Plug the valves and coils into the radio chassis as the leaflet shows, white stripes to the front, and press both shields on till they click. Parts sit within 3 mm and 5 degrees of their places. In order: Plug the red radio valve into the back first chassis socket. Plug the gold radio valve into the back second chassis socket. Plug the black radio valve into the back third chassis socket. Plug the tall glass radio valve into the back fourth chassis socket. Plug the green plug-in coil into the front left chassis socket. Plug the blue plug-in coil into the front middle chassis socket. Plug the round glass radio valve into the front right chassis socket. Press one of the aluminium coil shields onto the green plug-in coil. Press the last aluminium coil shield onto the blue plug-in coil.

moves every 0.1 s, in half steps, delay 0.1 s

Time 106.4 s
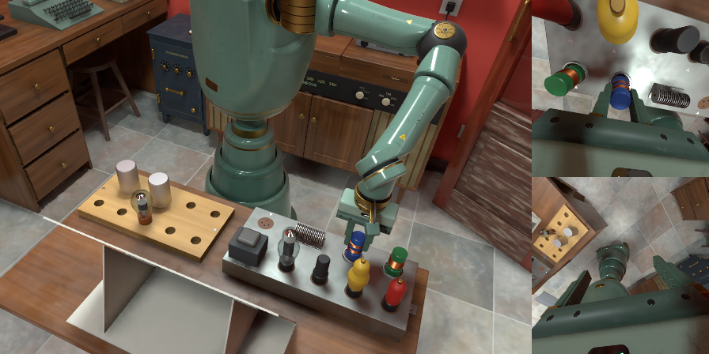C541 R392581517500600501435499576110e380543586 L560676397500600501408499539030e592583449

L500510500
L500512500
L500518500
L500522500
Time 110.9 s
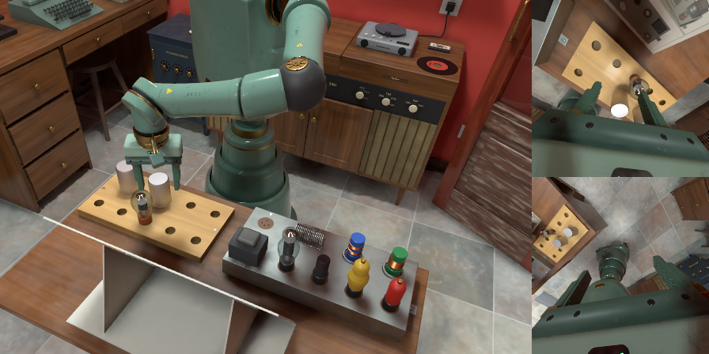C541 R392581517500600501435499576110e380543586 L449662421500600500400500491066e518590413

L467518507
L490514502500498502500
hold
hold
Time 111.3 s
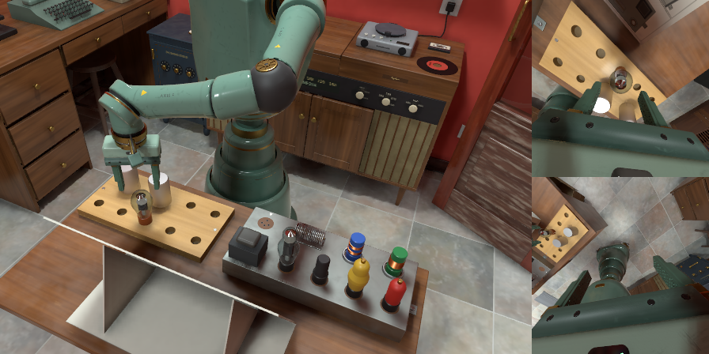C541 R392581517500600501435499576110e380543586 L439666423500600500401500487066e508592415

hold
L500506500
L500516500
L500528500
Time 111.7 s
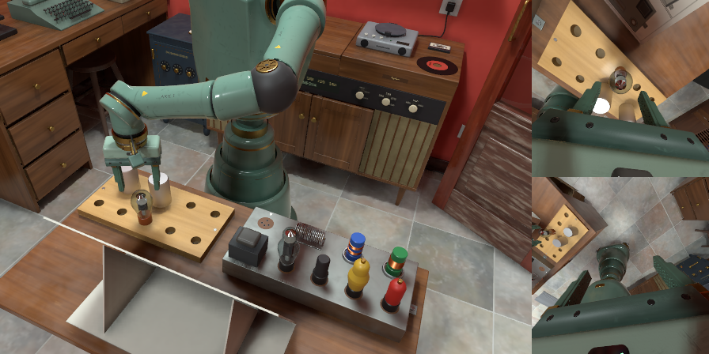C541 R392581517500600501435499576110e380543586 L439667423499600500401499487066e508593415

L500540500500500498500
L500546500
L500546500e492518511
L500534500
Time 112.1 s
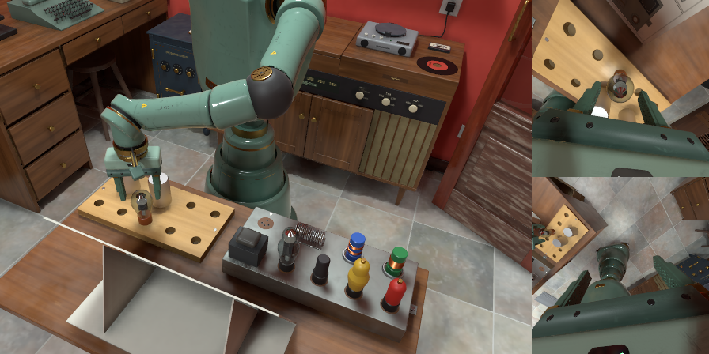C541 R392581517500600501435499576110e380543586 L439675423500600500401500487066e507597416

L502520500
L502510502
hold
hold
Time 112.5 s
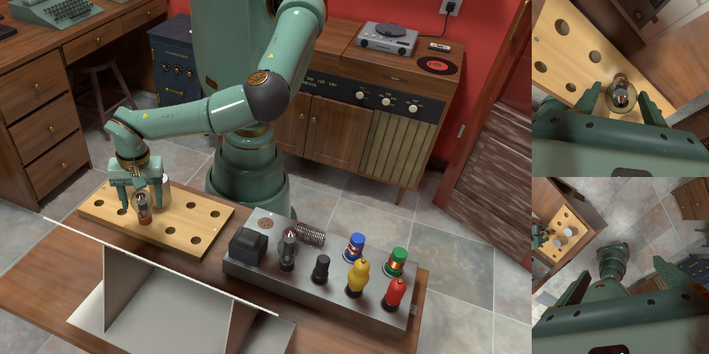C541 R392581517500600501435499576110e380543586 L439680423500600500401500487066e506599418

L502498500498500500492
hold
L500498500500500500492
hold
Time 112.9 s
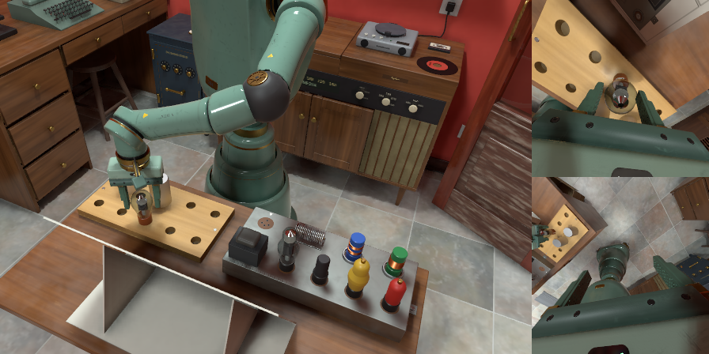C541 R392581517500600501435499576110e380542586 L439680423500600499401500487050e505599418

L500500502500500500492
hold
hold
hold
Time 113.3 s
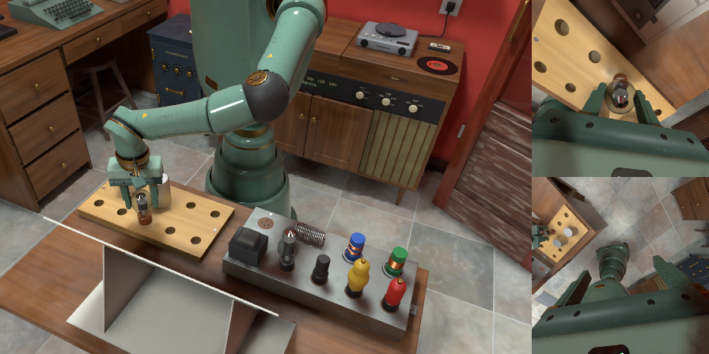C541 R392581517500600501435499576110e380542586 L439680423501600500401501487049e505599418

L500498500500500500492
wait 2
L502486500
L502470500
L506452501
L516440500500504500500
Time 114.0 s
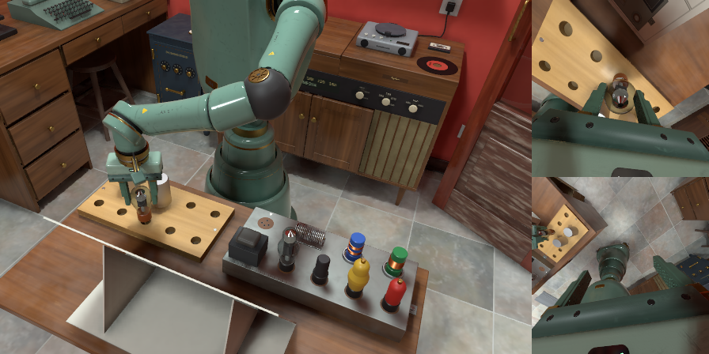C541 R392581517500600501435499576110e380542586 L439676423500600499401500487049e506598417

L537440497500508500500
L557448496500512500500
L578458495502516498500
L592470495502518498500
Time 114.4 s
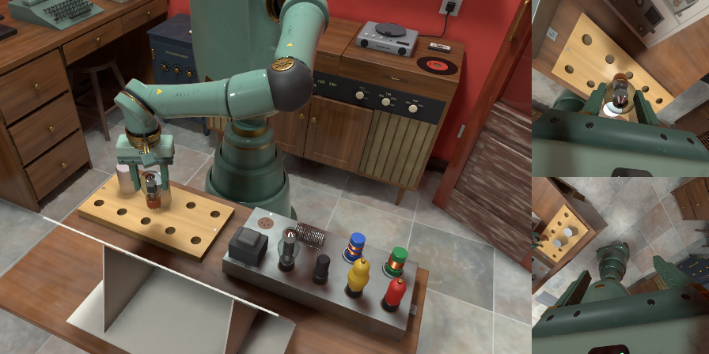C541 R392581517500600501435500576110e380543586 L448664423499600499400499494049e515591414

L600480495500520498500
L606488496500522498500
L604494495502520498500
L606498494502520498500
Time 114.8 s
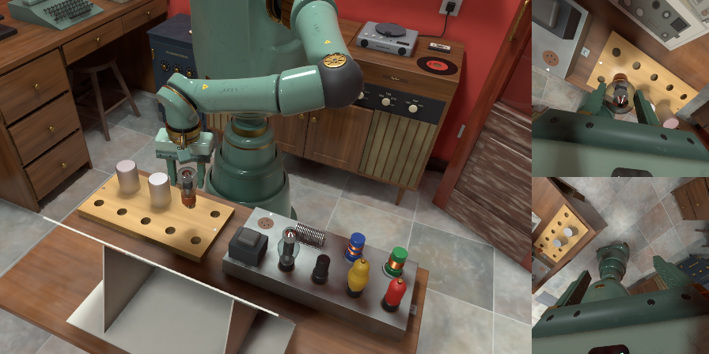C541 R392581517500600501435500576110e380543586 L470660422499600500400499509049e536588414

L606502494500522498500
L606504496500522498500
L606508496500522498500
L602512495500520498500
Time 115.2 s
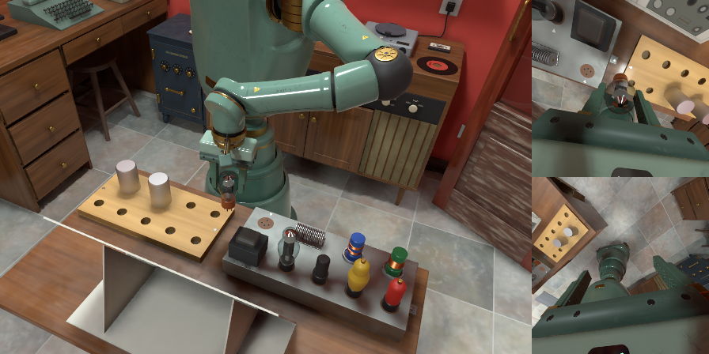C541 R392581517500600501435500576110e380543586 L492660420500600500403500525049e559586420

L590520495500518498500
L576528495500516500500
L547530497500510500500
L522526499
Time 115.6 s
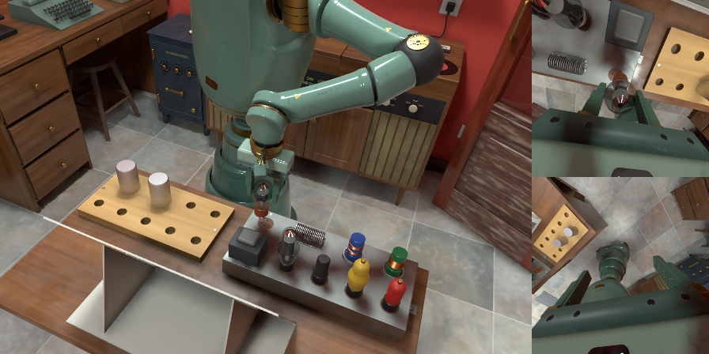C541 R392581517500600501435500576110e380543586 L510665419500600500407500537049e575583429

L506514501
hold
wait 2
L500500500
L502504498
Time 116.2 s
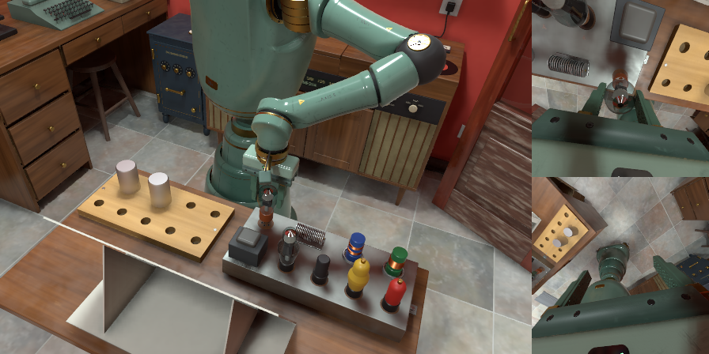C541 R392581517500600501435499576110e380542586 L512668419500600500408500538049e576583430

L502508500
L500510500
L500510500
L500510500
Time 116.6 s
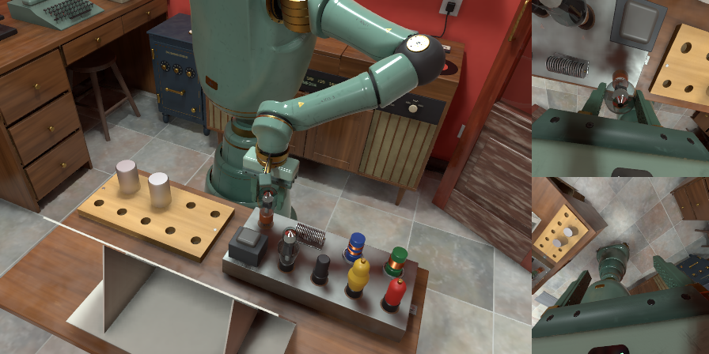C541 R392581517500600501435499576110e380542586 L512669419500600500408500538049e575583430

L502512500
L502514500
L500516500
L500516500
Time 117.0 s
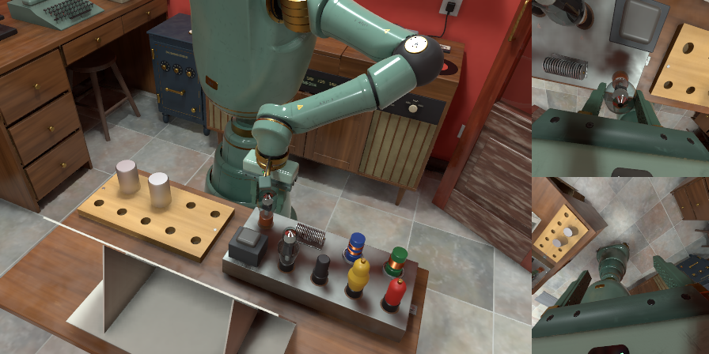C541 R392581517500600501435499576110e380542586 L512671419500600500408500538049e575584429

L502518500
L502522500
L502526500
L500500498500500500500
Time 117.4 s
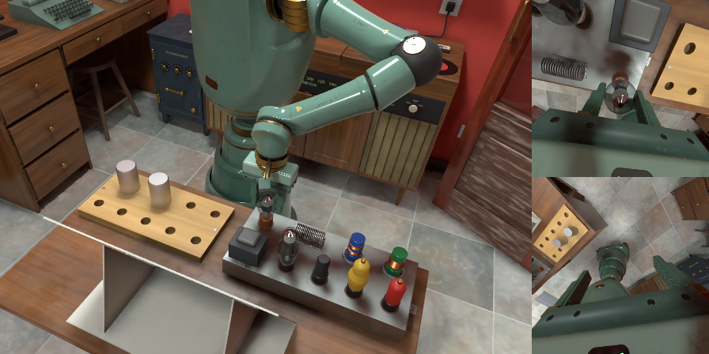C541 R392581517500600501435500576110e380543586 L512673419500600500408500538049e574584429

L500500500
hold
L500500500500500500500
hold
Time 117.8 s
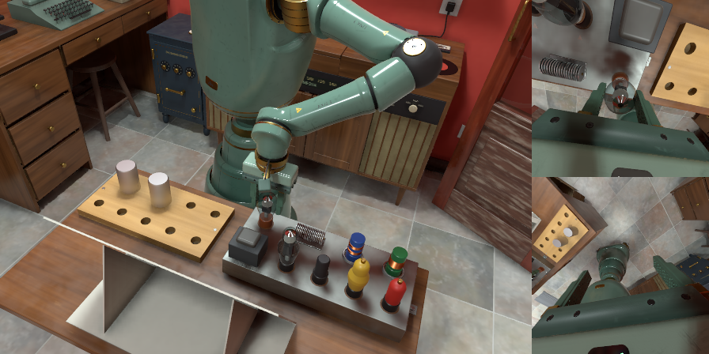C541 R392581517500600501435499576110e380543586 L512673419500600500408500538049e574584429

hold
L500500500500500500517
hold
L502500502
